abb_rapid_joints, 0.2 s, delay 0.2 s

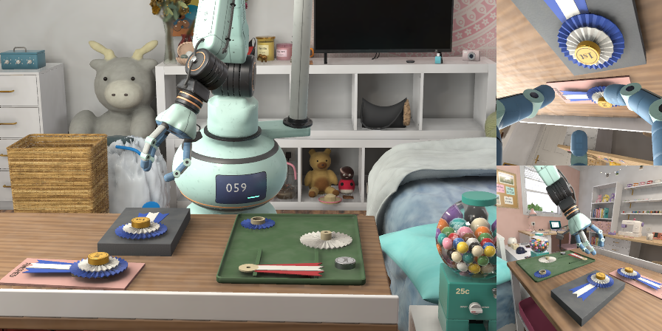R joints 20 19 113 -58 26 15, 449 -287 170, 22 -53 -82, 95 29 6, 55, tips 0 -35 146, 31 18 147, -31 18 147. Torso joints 241. Camera 2227 -486 599, -95 22 -23, 23 97 -2
MoveAbsJ [20.4,18.6,113.2,-58.1,26.4,14.8], vmax, fine, tool0;
g_MoveTo 54.8;
Set_thumb [0.0,-35.2,146.2];
Set_index [30.7,17.6,146.9];
Set_middle [-30.9,17.7,146.9];
Set_torso [241.4];

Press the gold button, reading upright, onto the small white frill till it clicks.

MoveAbsJ [19.5,17.6,114.0,-59.5,27.6,17.0], vmax, fine, tool0;
g_MoveTo 55.0;
Set_thumb [0.0,-35.6,146.0];
Set_index [30.7,17.4,147.0];
Set_middle [-31.1,17.7,146.6];
